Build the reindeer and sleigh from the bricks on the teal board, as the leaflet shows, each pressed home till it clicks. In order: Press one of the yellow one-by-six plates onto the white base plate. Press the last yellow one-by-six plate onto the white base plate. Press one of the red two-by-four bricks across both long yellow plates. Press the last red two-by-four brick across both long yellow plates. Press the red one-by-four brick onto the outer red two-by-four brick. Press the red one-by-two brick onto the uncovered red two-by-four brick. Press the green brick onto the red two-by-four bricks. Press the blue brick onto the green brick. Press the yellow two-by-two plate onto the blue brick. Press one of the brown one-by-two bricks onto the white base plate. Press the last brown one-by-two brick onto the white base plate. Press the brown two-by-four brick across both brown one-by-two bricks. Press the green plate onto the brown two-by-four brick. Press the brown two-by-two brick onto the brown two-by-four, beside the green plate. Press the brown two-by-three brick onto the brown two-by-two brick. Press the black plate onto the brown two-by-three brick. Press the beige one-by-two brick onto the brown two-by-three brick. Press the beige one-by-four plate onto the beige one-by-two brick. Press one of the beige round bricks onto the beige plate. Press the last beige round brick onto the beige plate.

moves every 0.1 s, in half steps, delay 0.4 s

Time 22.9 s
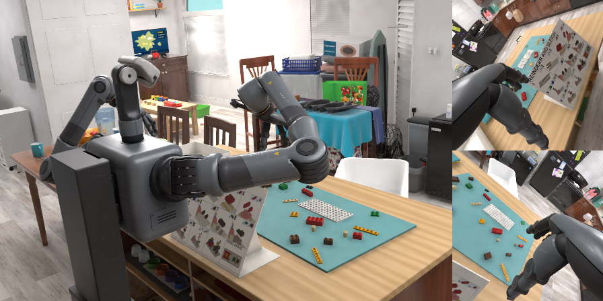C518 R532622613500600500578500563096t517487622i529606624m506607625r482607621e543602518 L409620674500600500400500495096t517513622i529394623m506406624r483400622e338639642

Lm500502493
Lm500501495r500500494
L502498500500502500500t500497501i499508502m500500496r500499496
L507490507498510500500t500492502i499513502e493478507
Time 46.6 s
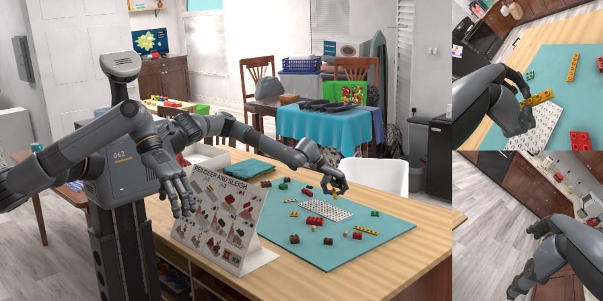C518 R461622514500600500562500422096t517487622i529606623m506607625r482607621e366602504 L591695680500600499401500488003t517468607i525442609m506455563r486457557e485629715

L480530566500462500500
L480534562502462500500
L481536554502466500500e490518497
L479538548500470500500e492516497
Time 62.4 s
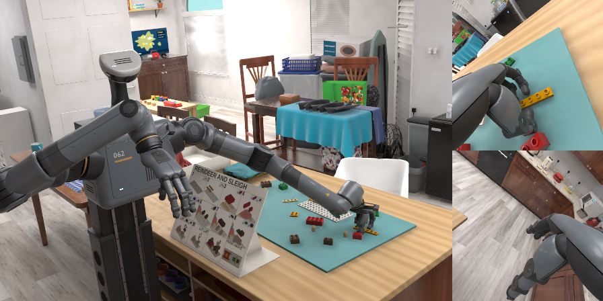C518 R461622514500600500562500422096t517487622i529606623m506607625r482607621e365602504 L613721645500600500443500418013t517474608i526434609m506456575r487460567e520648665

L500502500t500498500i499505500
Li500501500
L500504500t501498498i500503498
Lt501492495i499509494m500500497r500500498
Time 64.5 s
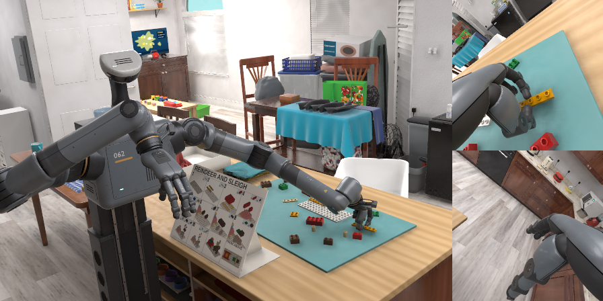C518 R461622513500600501562500422096t517487622i529606623m506607625r482607621e365602504 L611717648500600500443500418003t517468607i525443609m506456564r487459557e519646671

L442490583500508500500
L442492583500508500500
L442496583502508502500
L442500585502508502500
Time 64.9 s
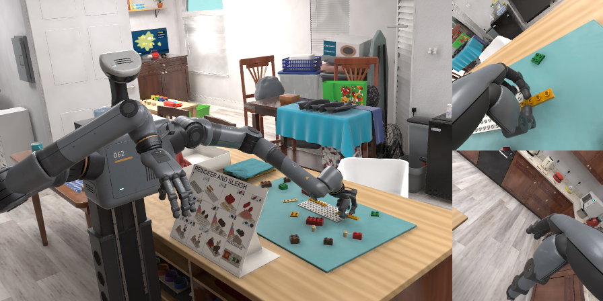C518 R461622514500600500562500422096t517487622i529606623m506607625r482607621e365602504 L598713668500600499438500422003t517468607i525443609m506455563r486458556e508632698

L442504585500508502500e429486549
L444506583500506500500e415516546
L453510570500504500500e414542534
L463516555500504500500e430548519
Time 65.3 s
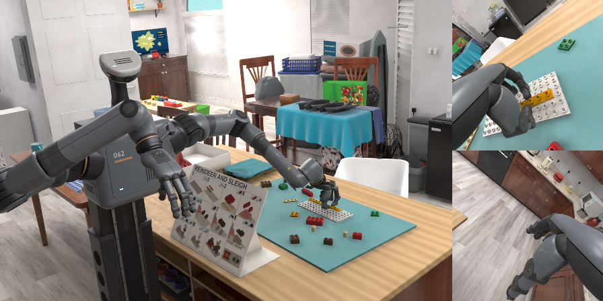C518 R461622514500600501562500422096t517487622i529606623m506607625r482607621e365602504 L585712686500600500433500426003t517468607i525443610m506455563r486458556e495621710

L477520534e455540508
L489522515e478530500
L498514504e494516497
Le500506498
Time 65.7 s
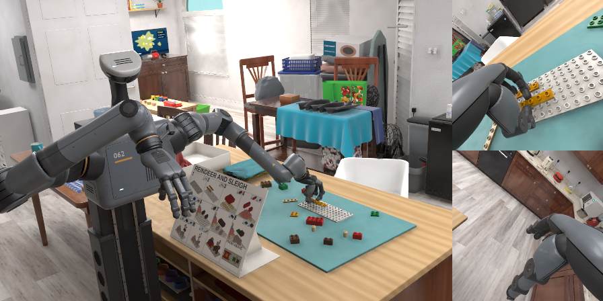C518 R461622514500600501562500422096t517487622i529606623m506607625r482607621e365602504 L575713701500600499430499429003t516468607i525443610m506455563r486458556e481625717

R500500500
L498500500
hold
L500504502
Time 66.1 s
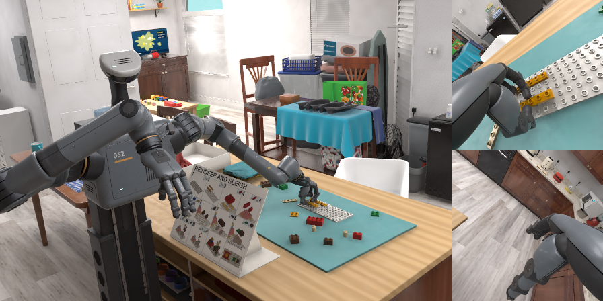C518 R461622514500600500562500422096t517487622i529606623m506607625r482607621e365602504 L571717706500600499429500430003t516468607i525443610m506455563r486458556e475632718

L502508502500498500500
L500508502
L500506500
L500506500
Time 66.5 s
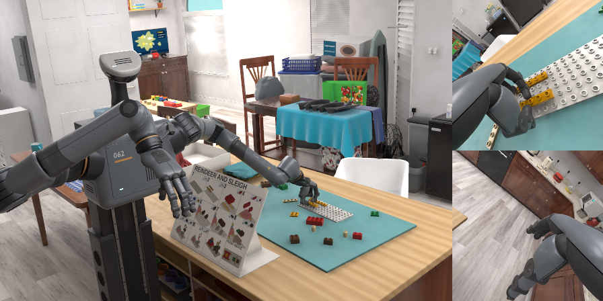C518 R461622514500600500562500422096t517487622i529606623m506607625r482607621e366602504 L571717706500600499429500430003t516468607i525443610m506455563r486458556e475632718

L500508500t504485493i499517488
L498510500
L498512500
hold
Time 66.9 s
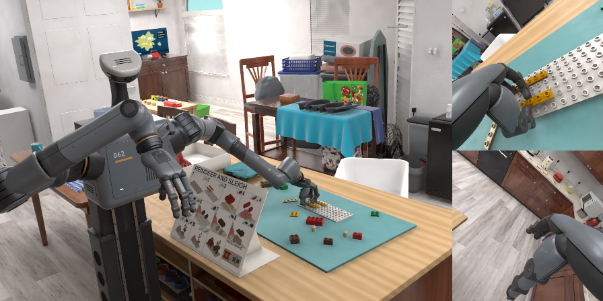C518 R461622514500600500562500422096t517487622i529606623m506607625r482607621e366602504 L572718706500600499429500429003t516468607i525443610m506455563r486458556e475633717

L498512500500500502500
L500506500
L498502498
hold
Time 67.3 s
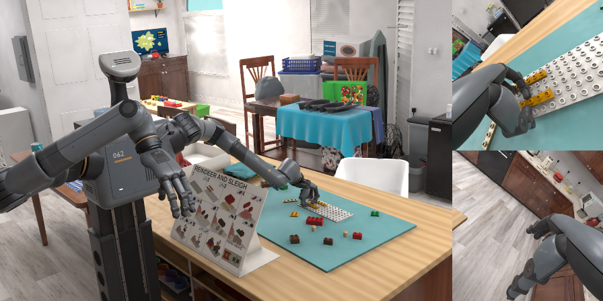C518 R460622514500600500562500422096t517487622i529606623m506607625r482607621e366602504 L572719706500600500429500429003t516468607i525443609m506455563r486458556e475634717

hold
hold
L500500500t503488495i499513491
L500498500t501496499i500505498
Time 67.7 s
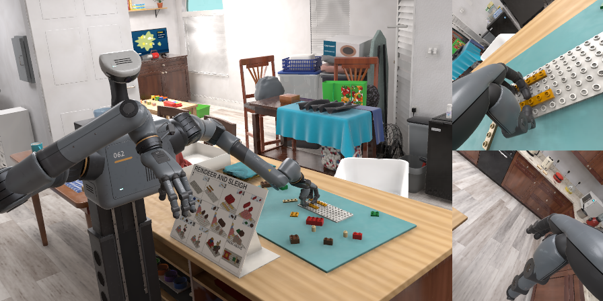C518 R461622514500600500562500422096t517487622i529606623m506607625r482607621e366602504 L572719706500600500429500429003t516468607i525443609m506455563r486458556e475633717

Lt500501500i500499500
Lt500502500
L498494502t500503500i500497500
L496488502t500503500i500497500e490506501
L496488502t500503500i500494500m500501503r500501503e486512501
L498488502t501501500m500500506r500501505e486510501
Lt501500500m500500506r500500506
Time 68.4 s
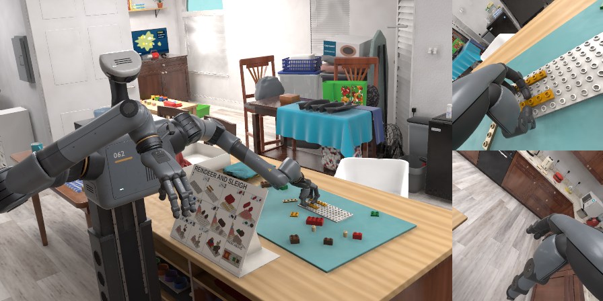C518 R461622514500600500562500422096t517487622i529606623m506607625r482607621e366602504 L572719706500600500429499429005t516470607i525442609m506455563r486458556e475633717

Lm500500506r500501506
Lm500500505r500501505
Lm500501505
Lt500498500i500504499r500500502
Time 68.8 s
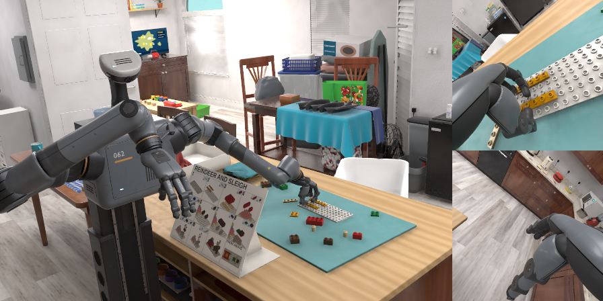C518 R461622514500600500562500422096t517487622i529606623m506607625r482607621e366602504 L571716707500600500429500429010t517472607i525436609m506455567r487459560e472635718

Lt500495500i499506499
hold
Li500505500
Li500504500
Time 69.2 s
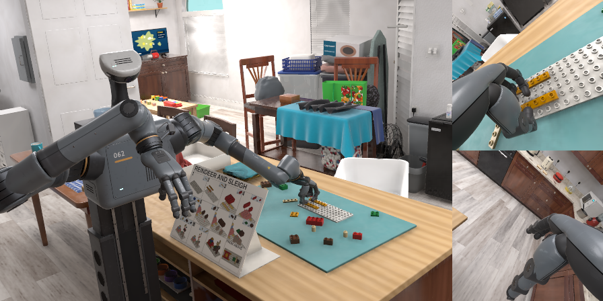C518 R461622514500600500562500422096t517487622i529606623m506607625r482607621e366602504 L571716707500600500429499429009t517472607i526436609m506456574r487459566e472635718

Lt500498500i500505500
Lt500497500i500505500
Lt500496500i500505500
Lt500496500
